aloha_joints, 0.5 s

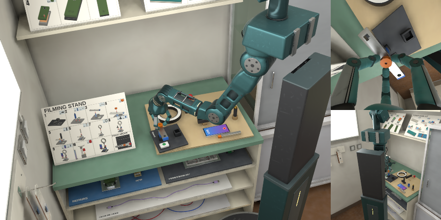R joints -12 20 79 -10 -60 -165, 555 85 131, 0 0 -100, -100 2 0, 31, tips 0 -24 152, 20 12 152, -21 12 152. Torso joints 830. Base. Camera -513 991 1375, 58 -51 -64, -71 -70 -7
[-0.211, 0.350, 1.376, -0.171, -1.048, -2.875, 0.21, 0.000, -0.024, 0.152, 0.020, 0.012, 0.152, -0.021, 0.012, 0.152, 0.830, 0.000, 0.000, 0.000]

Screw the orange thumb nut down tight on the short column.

[-0.263, 0.385, 1.318, -0.425, -1.152, -2.438, 0.07, 0.000, -0.017, 0.150, 0.012, 0.007, 0.149, -0.012, 0.007, 0.149, 0.830, 0.000, 0.000, 0.000]
